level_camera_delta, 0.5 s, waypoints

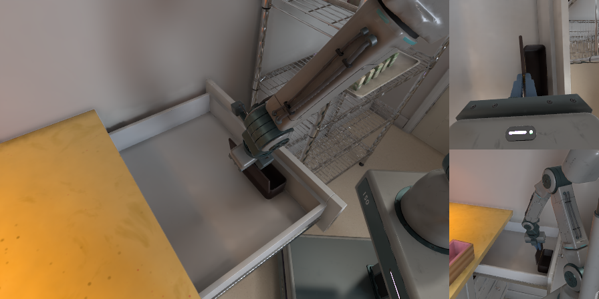R 72 538 417, -5 92 39, 81 -19 55, 6. Camera 651, 2 77 64, 100 -2 0

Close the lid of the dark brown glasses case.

R512498509484500524495
